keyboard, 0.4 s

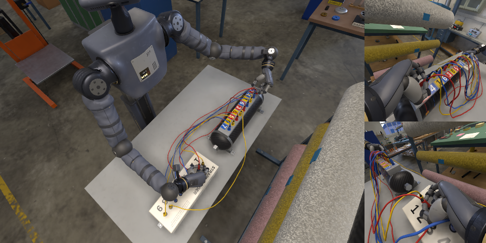R 18 890 285, 12 63 76, 99 0 -16, 1, tips 18 35 106, 19 56 108, 7 45 62, -10 43 55, -22 42 51. L 338 793 658, -68 63 -38, -49 0 87, 1, tips 18 -35 106, 19 -56 108, 7 -45 62, -11 -43 56, -22 -42 51. Base. Camera 978, -6 85 52, 100 8 0

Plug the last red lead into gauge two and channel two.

R> s1 x1 thumb 1 7 -6 index 2 -7 -6 L> d3 r1 w2 j1 x1 thumb 2 -14 -9 index 3 11 -10 little -1 0 1
